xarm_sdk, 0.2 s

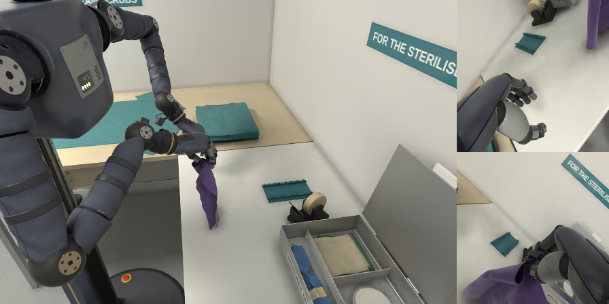R 382 49 1097, 35 19 -92, 80 46 39, 0, tips 15 36 126, 21 51 126, 4 50 126, -12 47 122, -27 49 110. L 294 309 953, 0 0 -100, -99 16 0, 45, tips 15 -17 124, 21 -77 125, 4 -76 125, -12 -77 121, -28 -80 109. Base. Camera 496 -663 1611, -6 83 -56, 100 6 -1
right.set_servo_cartesian([381.6, 49.0, 1097.4, 156.8, 0.4, 119.6])
right.set_gripper_position(0)
right.move_thumb(14.7, 35.9, 125.7)
right.move_index(21.0, 51.2, 125.9)
right.move_middle(4.2, 49.6, 126.5)
right.move_ring(-12.3, 47.0, 121.9)
right.move_little(-27.1, 49.0, 109.7)
left.set_servo_cartesian([293.9, 309.0, 952.9, -179.9, -0.2, -99.1])
left.set_gripper_position(395)
left.move_thumb(15.2, -16.9, 124.0)
left.move_index(20.6, -76.7, 125.3)
left.move_middle(4.1, -76.4, 124.8)
left.move_ring(-12.5, -77.3, 121.5)
left.move_little(-27.9, -79.7, 109.5)
base.move(0.0, 0.0, 0.0)

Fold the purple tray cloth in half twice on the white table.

right.set_servo_cartesian([397.1, 52.9, 1092.7, 157.9, 0.2, 120.0])
right.move_thumb(15.7, 49.1, 121.7)
right.move_index(20.3, 43.3, 123.6)
right.move_middle(4.5, 45.0, 124.3)
right.move_ring(-12.3, 46.9, 121.9)
left.set_servo_cartesian([294.1, 309.1, 952.6, -179.9, -0.2, -99.1])
left.set_gripper_position(394)
left.move_thumb(15.3, -17.4, 124.0)
left.move_index(20.5, -76.3, 125.2)
left.move_middle(4.1, -75.9, 124.8)
left.move_ring(-12.4, -77.2, 121.5)
left.move_little(-27.9, -79.9, 109.5)
base.move(0.1, 0.0, 0.0)
